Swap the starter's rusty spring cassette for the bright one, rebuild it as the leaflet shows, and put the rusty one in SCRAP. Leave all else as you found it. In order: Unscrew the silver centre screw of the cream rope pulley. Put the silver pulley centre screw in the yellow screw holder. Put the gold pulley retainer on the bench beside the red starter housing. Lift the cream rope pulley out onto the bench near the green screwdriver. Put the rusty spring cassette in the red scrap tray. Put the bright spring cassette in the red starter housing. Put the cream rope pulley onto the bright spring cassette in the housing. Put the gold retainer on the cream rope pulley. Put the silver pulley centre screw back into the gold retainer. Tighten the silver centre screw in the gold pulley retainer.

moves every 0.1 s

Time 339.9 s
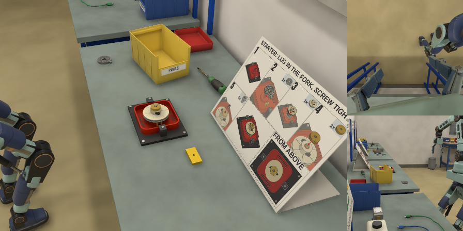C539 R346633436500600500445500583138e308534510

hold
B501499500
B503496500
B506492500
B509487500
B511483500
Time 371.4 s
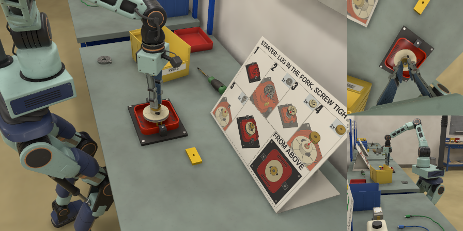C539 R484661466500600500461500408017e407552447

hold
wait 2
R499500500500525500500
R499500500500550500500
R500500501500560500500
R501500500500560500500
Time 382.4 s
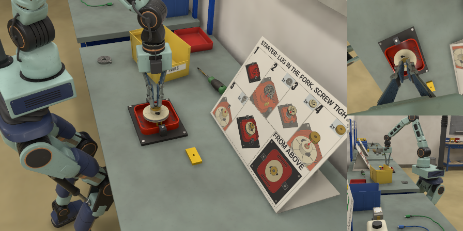C539 R484661466500600500596500529009e416538483

R500499499500440499500
R500499499500439499500
R500499499500440500500
R501499499500440500500e497503486
R501499500500440500500
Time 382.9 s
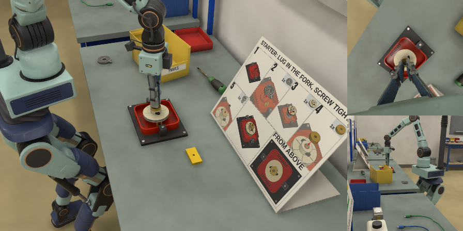C539 R484661466500600500515500599009e414539477

R501499500500441499500
R501499500500440499500e495503486
R501499500500440500500
R500499500500441500500
R500499500500440499500e493506482
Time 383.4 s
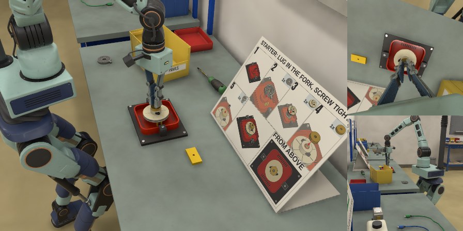C539 R484661466500600500418500557009e412540470

R500499500500440499500
R500499500500440500500
R500499500500440500500
R500499500501439500500e494513475
R500499500501441500500
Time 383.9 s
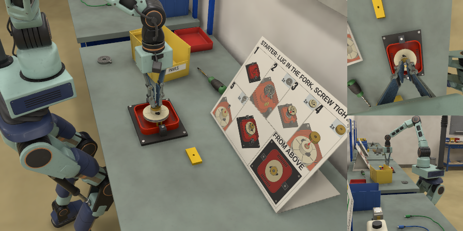C539 R484660466500600500413500450009e409545458

R500500500500441500500
R500501500500444500500e495516474
R500500500500465500500
R500500500500487500500
R500500500500498500500
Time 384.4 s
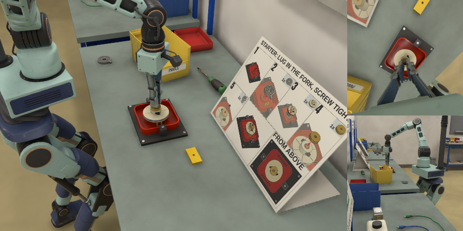C539 R484660466500600500462500408009e407551449

hold
hold
hold
R500498500
R500497500
R500497500
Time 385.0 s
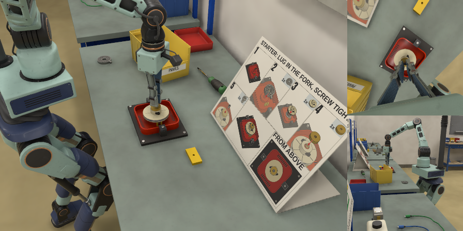C539 R484660466500600500461500408009e407551449

hold
R500499500
hold
hold
R500492500
R502485498500502500500
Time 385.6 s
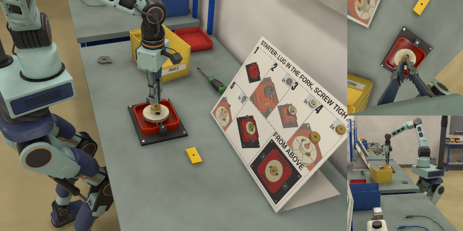C539 R484657466500600500461500408009e406550449

R508485489500507500500
R515490480500513500500
R519497474500517500500
R521502472500518500500
R522505470500519500500
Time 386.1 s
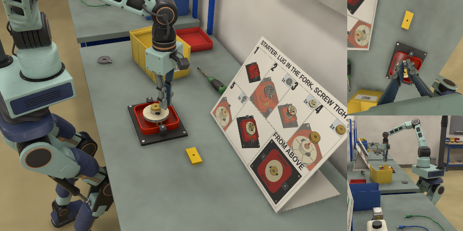C539 R493654454500600500437500422009e410552448

R522506471500519500500
R522505471499520500500e517515492
R522505471499520499500
R522505470499519499500
R522505470499519500500
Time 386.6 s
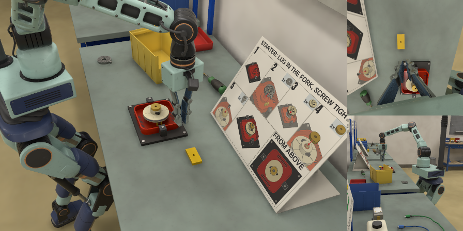C539 R505657438500600500414500450009e420561444

R522509471499519500500
R520514473499517499500
R515521480499513499500
R509526489500508499500
R504523496
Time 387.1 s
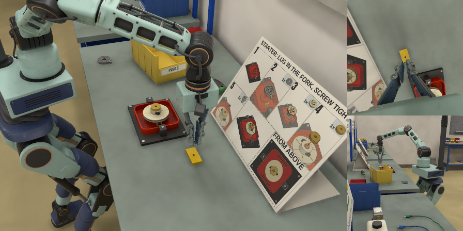C539 R513667427500600501404500472009e430571442

R501515498
R500507500
R500502501499500500500
hold
R500500500
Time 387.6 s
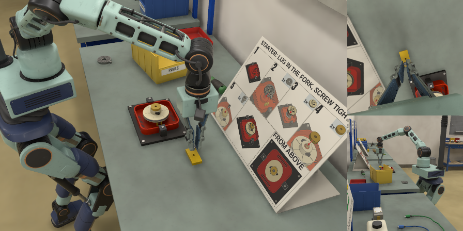C539 R513670427500600500404500472009e431572441

hold
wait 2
R499502497
R499505495
R499507495
R500506497
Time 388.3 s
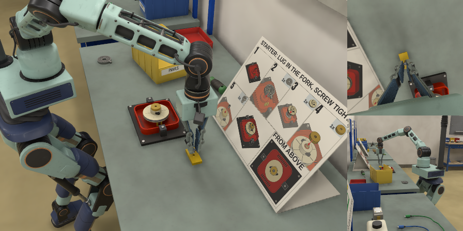C539 R513672426500600500404500472009e431573441

hold
hold
hold
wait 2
R500501500e498503497
R499502500
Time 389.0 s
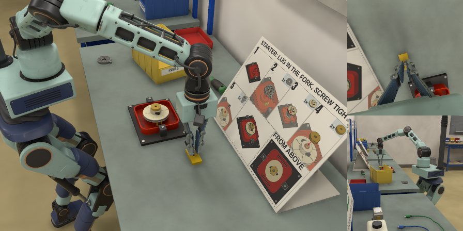C539 R513672425500600499404500472009e431574440

R499503499
R500502499
R500503500
R500503500
R500500500
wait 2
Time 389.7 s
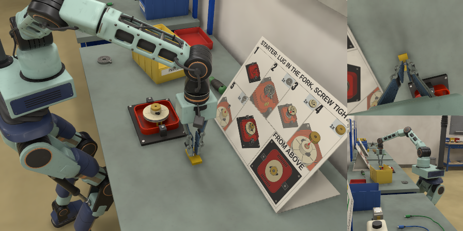C539 R512673425500600500404500472009e431575439

hold
hold
hold
R501498500
R501496500
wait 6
R500501501
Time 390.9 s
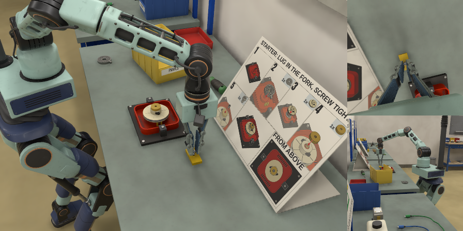C539 R513672425500600500404500472009e431574440

R500503501
R500503500
R500503500
R500503500
R500503500
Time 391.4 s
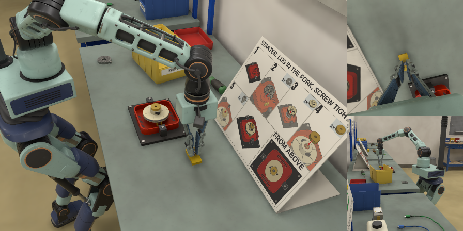C539 R513674425500600500404500472009e431575440

R500503500
R500503500
R500503500
R500503500
hold
R500500500
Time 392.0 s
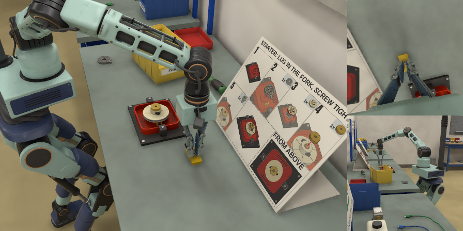C539 R513675425500600499404500472009e431575439

hold
hold
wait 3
R500500500500500500510
hold
hold
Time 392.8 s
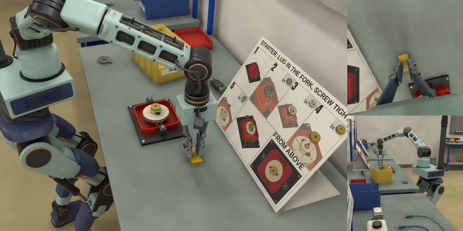C539 R513675425500600500404500472020e431575439

hold
R500497500
R500490500
R500479500
R499468501
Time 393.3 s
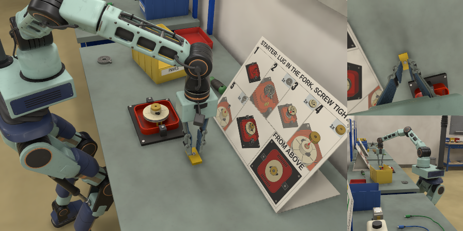C539 R513670425500600500404500472019e430573440

R494463507500498500500
R484469522500496500500
R476478535500494500526
R471489541500493501500e475472512
R469495544501492501500e475475512
